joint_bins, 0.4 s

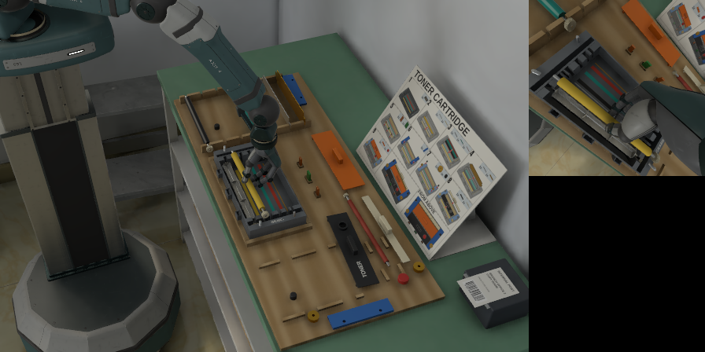R joints -56 82 61 37 -34, 376 450 77, -1 -60 -80, 1 80 -60, 10, tips 15 34 124, 23 58 125, 6 59 125. Torso joints 921. Base. Camera 1597 23 1386, -66 25 -71, 36 93 0

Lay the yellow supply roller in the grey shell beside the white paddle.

128 131 123 132 131 0 128 128 128 128 128 128 128 128 128 128 128 128 128
